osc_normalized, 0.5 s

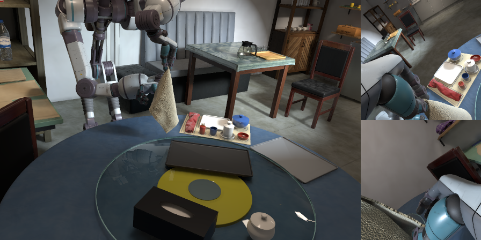R 724 38 189, 94 -23 -25, -21 -97 11, 30, tips 21 33 153, 30 83 154, 6 84 154. L 778 90 379, -2 5 -100, 37 -93 -5, 0, tips 21 -47 154, 32 -63 155, 6 -60 154. Base. Camera 2048 -608 794, -76 48 -43, 49 86 9

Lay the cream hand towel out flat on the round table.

[-0.032, 0.033, -0.005, 0.000, 0.000, 0.000, 0.69, 0.004, 0.037, -0.001, 0.000, -0.037, 0.000, 0.000, -0.036, 0.000, 0.000, 0.000, 0.000, 0.000, 0.000, 0.000, 1.00, 0.000, 0.000, 0.000, 0.000, 0.000, 0.000, 0.000, 0.000, 0.000, 0.000, 0.000, 0.000]
